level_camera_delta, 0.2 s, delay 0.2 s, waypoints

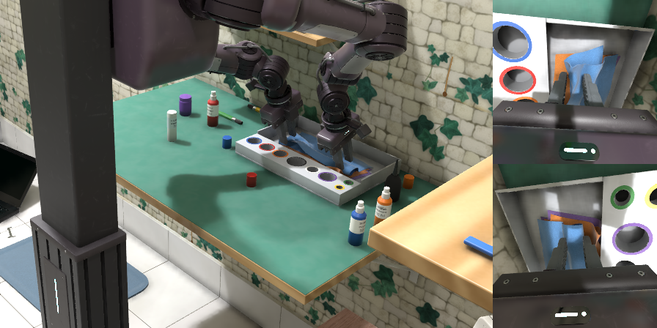R 281 801 1520, 26 93 25, -67 36 -65, 24. L 149 803 1655, 25 93 25, 67 -36 65, 24. Base. Camera 852, 2 48 88, 100 -5 0

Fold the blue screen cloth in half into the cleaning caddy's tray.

R492484492499499501500 L493484493499500501500 B500500500
